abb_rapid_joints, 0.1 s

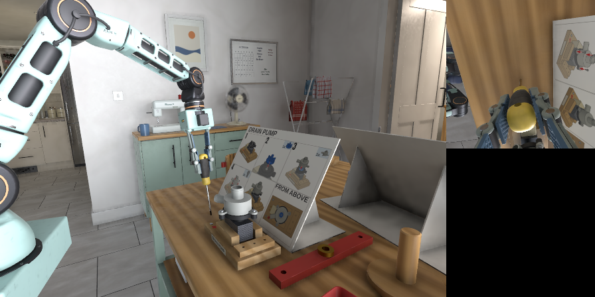R joints -39 27 -3 87 -9 69 108, 472 272 162, 7 -15 -99, 93 37 0, 31. Torso joints 229. Base. Camera 362 -501 374, 22 95 -20, 97 -23 -4
MoveAbsJ [-38.5,27.1,-2.6,86.8,-8.8,68.5,107.8], vmax, fine, tool0;
g_MoveTo 30.7;
Set_torso [228.6];
Set_base [0.0,0.0,0.0];

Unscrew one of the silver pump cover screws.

MoveAbsJ [-38.3,27.4,-2.6,87.0,-8.7,68.3,107.7], vmax, fine, tool0;
g_MoveTo 21.4;
